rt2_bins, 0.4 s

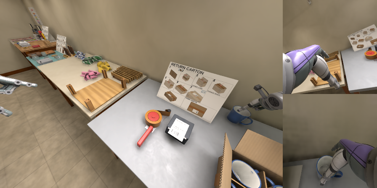R 615 -564 905, 30 17 -94, 47 -88 0, 72, tips 15 -12 123, 15 106 124, 6 44 74, -10 40 66. L 339 444 1122, 35 -28 -89, -87 24 -42, 66, tips 15 9 124, 15 -100 126, 6 -43 74, -10 -40 66. Base. Head 7 41. Camera 163 11 1339, 75 10 -66, 13 -99 0

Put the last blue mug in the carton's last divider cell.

0 128 128 103 128 128 128 64 128 128 128 128 128 128 128 128 128 128 128 128 128 128 128 128 128 128 80 128 128 128 128 128 128 128 128 128 128 128 128 128 128 128 128 128
